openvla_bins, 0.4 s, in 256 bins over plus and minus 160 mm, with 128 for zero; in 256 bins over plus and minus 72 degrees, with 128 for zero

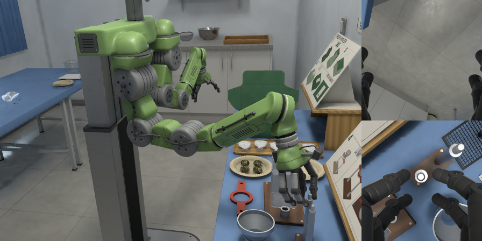R 328 208 904, 30 95 9, -73 28 -62, 26, tips 18 -21 147, 18 21 147, -18 21 147, -18 -21 147. L 142 -152 1929, 21 75 62, -91 39 -17, 126, tips 18 74 147, 18 -74 147, -18 -74 147, -18 74 147. Base. Camera 706, -5 -93 -37

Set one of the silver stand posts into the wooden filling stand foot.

128 134 131 128 128 128 51 128 129 128 128 127 128 128 127 128 128 129 128 128 128 128 128 128 128 255 128 128 128 128 128 128 128 128 128 128 128 128 128 128 128
